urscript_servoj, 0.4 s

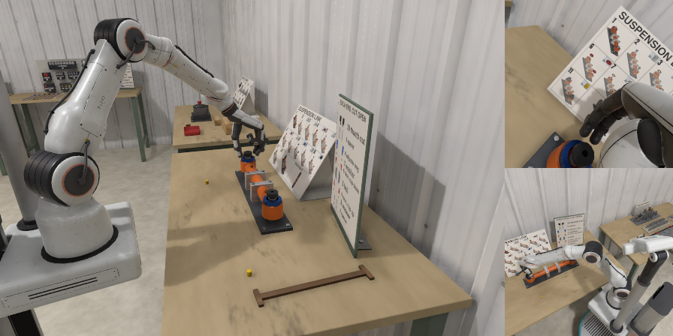R joints -37 32 89 -50 41 55, 669 375 116, 0 -1 -100, 100 -1 0, 50, tips 20 29 177, 33 100 178, 9 100 178, -14 57 94, -30 55 85. Torso joints 529. Base. Camera 201 -772 549, 36 85 -38, 92 -40 -3
servoj([-0.6416, 0.5626, 1.5529, -0.8798, 0.7069, 0.9673])
rq_move(162)
set_thumb([0.020, 0.029, 0.177])
set_index([0.033, 0.100, 0.178])
set_middle([0.009, 0.100, 0.178])
set_ring([-0.014, 0.057, 0.094])
set_little([-0.030, 0.055, 0.085])
set_torso([0.529])
set_base([0.000, 0.000, 0.0000])

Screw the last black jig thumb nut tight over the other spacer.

servoj([-0.6491, 0.5538, 1.5664, -0.8873, 0.7131, 0.9817])
rq_move(169)
set_thumb([0.021, 0.033, 0.177])
set_ring([-0.014, 0.057, 0.093])
set_little([-0.030, 0.056, 0.084])
set_base([0.000, 0.000, 0.0010])
